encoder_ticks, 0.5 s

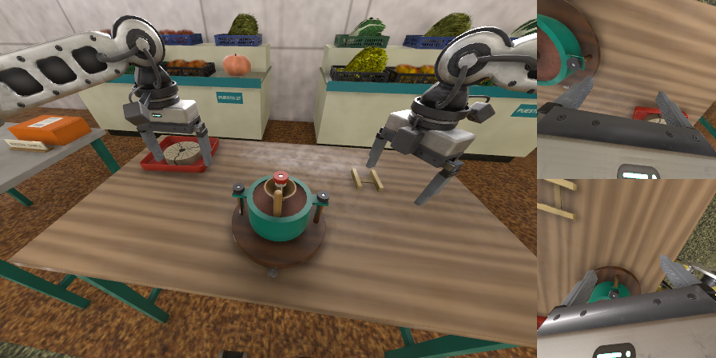R joints 122 53 -112 107 -71 88 115, 418 -238 197, 0 0 -100, -90 -43 0, 110. L joints 100 48 -84 98 -81 102 -134, 452 221 208, 0 -1 -100, 10 100 -1, 110. Torso joints 379. Base. Head 3 41. Camera 124 6 440, 75 5 -66, 6 -100 0
3431,2650,773,3269,1237,3050,3358,110,3187,2592,1092,3162,1126,3209,521,110,379,0,0,2048,2088,2517

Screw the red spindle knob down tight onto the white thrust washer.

3431,2649,773,3269,1236,3051,3359,110,3186,2604,1091,3160,1120,3214,525,110,379,0,0,2048,2088,2516
